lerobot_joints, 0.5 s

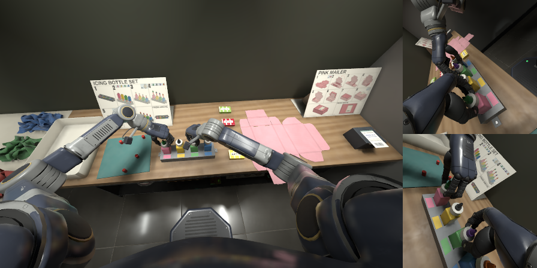R joints 30 43 -82 96 27 -66 27, 474 8 117, 0 0 -100, 82 57 0, 28, tips 15 25 124, 24 68 125, 6 68 125, -10 41 56, -22 41 51. L joints 50 63 -90 77 99 -71 -73, 473 158 117, 0 0 -100, 6 100 0, 28, tips 15 -24 124, 24 -66 125, 6 -68 125, -10 -41 57, -21 -40 52. Torso joints 720. Base. Camera 106 -5 710, 57 -4 -82, -7 -100 0
{"right_j1.pos": 29.6, "right_j2.pos": 43.3, "right_j3.pos": -82.5, "right_j4.pos": 96.4, "right_j5.pos": 27.3, "right_j6.pos": -66.3, "right_j7.pos": 26.8, "right_grip.pos": 29, "right_thumb_x.pos": 14.9, "right_thumb_y.pos": 25.0, "right_thumb_z.pos": 124.1, "right_index_x.pos": 24.0, "right_index_y.pos": 68.0, "right_index_z.pos": 125.3, "right_middle_x.pos": 5.7, "right_middle_y.pos": 67.5, "right_middle_z.pos": 125.1, "right_ring_x.pos": -9.6, "right_ring_y.pos": 41.4, "right_ring_z.pos": 56.4, "right_little_x.pos": -21.6, "right_little_y.pos": 41.0, "right_little_z.pos": 51.2, "left_j1.pos": 50.0, "left_j2.pos": 63.1, "left_j3.pos": -89.6, "left_j4.pos": 77.2, "left_j5.pos": 98.9, "left_j6.pos": -70.9, "left_j7.pos": -73.0, "left_grip.pos": 29, "left_thumb_x.pos": 15.4, "left_thumb_y.pos": -24.3, "left_thumb_z.pos": 124.3, "left_index_x.pos": 23.8, "left_index_y.pos": -66.5, "left_index_z.pos": 125.5, "left_middle_x.pos": 6.5, "left_middle_y.pos": -67.7, "left_middle_z.pos": 125.2, "left_ring_x.pos": -10.2, "left_ring_y.pos": -41.2, "left_ring_z.pos": 56.9, "left_little_x.pos": -21.4, "left_little_y.pos": -40.3, "left_little_z.pos": 51.9, "t1.pos": 719.8, "forward.pos": 0.0, "left.pos": 0.0, "turn_left.pos": 0.0}

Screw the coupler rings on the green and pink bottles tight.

{"right_j1.pos": 7.6, "right_j2.pos": 38.9, "right_j3.pos": -70.3, "right_j4.pos": 91.3, "right_j5.pos": 0.9, "right_j6.pos": -95.1, "right_j7.pos": 73.8, "right_grip.pos": 13, "right_thumb_x.pos": 17.5, "right_thumb_y.pos": 46.0, "right_thumb_z.pos": 118.2, "right_index_x.pos": 22.2, "right_index_y.pos": 56.9, "right_index_z.pos": 122.3, "right_middle_x.pos": 5.7, "right_middle_y.pos": 58.5, "right_middle_z.pos": 122.1, "right_ring_x.pos": -10.6, "right_ring_y.pos": 43.4, "right_ring_z.pos": 55.4, "right_little_x.pos": -21.2, "right_little_y.pos": 40.8, "right_little_z.pos": 51.2, "left_j1.pos": 30.4, "left_j2.pos": 68.9, "left_j3.pos": -88.0, "left_j4.pos": 56.1, "left_j5.pos": 104.6, "left_j6.pos": -95.5, "left_j7.pos": -114.8, "left_grip.pos": 13, "left_thumb_x.pos": 15.1, "left_thumb_y.pos": -40.4, "left_thumb_z.pos": 120.3, "left_index_x.pos": 23.0, "left_index_y.pos": -58.3, "left_index_z.pos": 123.4, "left_middle_x.pos": 5.5, "left_middle_y.pos": -59.8, "left_middle_z.pos": 122.4, "left_ring_x.pos": -10.3, "left_ring_y.pos": -43.5, "left_ring_z.pos": 55.7, "left_little_x.pos": -21.5, "left_little_y.pos": -41.6, "left_little_z.pos": 50.7, "t1.pos": 719.4, "forward.pos": 0.0, "left.pos": 0.2, "turn_left.pos": 0.0}
